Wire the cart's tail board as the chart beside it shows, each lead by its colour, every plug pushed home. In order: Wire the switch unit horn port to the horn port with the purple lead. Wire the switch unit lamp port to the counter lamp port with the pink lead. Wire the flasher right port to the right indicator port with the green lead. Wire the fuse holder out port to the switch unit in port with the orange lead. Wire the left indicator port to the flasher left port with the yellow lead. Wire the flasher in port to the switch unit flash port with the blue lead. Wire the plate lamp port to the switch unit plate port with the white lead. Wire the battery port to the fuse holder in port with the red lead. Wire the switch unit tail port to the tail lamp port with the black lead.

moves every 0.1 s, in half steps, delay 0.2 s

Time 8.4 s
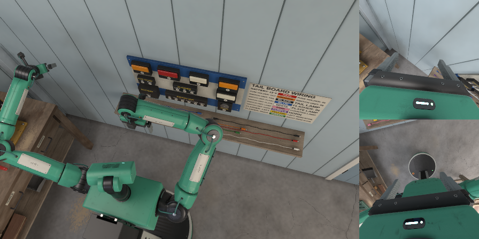C563 R429791389500600499596500473110e511777376 L287793487490570570598493521110e271782362

L494496494500500504500
hold
hold
hold
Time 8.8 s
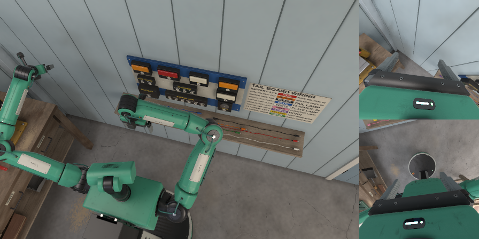C563 R429791389500600499596500473110e511777376 L284794487485571569598500522110e270782362

hold
hold
L503496495
L504494493
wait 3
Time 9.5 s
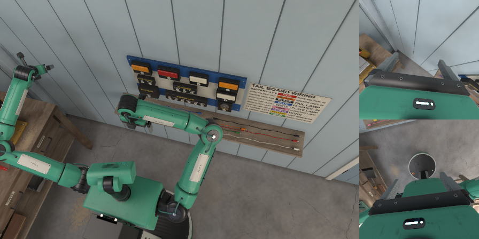C563 R429791389500600499596500473110e511777376 L284793486485571569598500522110e270782362

L499500497
L495506493498498499500
L484518487496496498500
L476532481496492498500
L468548476494490499500e477534492
